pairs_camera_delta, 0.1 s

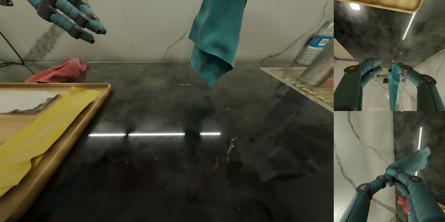R 132 -330 118, 0 5 100, 1 100 -5, 0, tips 0 -5 146, 12 3 146, -12 6 148. L -144 -162 216, 65 53 55, -9 -67 74, 31, tips 0 25 145, 12 -23 146, -12 -23 146. Base. Head 0 42. Camera 1053, 0 -74 -67

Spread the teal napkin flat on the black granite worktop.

R: position x=+0 y=+1 z=-1 rotation rx=+0.0 ry=-1.5 rz=-1.3 grip=+1 thumb thumb_x=+0 thumb_y=+19 thumb_z=-10 index index_x=+0 index_y=-12 index_z=-6 middle middle_x=+0 middle_y=-18 middle_z=-9 | L: position x=+8 y=-1 z=+1 rotation rx=+0.0 ry=+1.7 rz=-1.1 grip=+1 thumb thumb_x=+0 thumb_y=+0 thumb_z=+0 index index_x=+0 index_y=+0 index_z=+0 middle middle_x=+0 middle_y=-1 middle_z=+0 | base forward=+0 left=+0 turn_left=+0.0
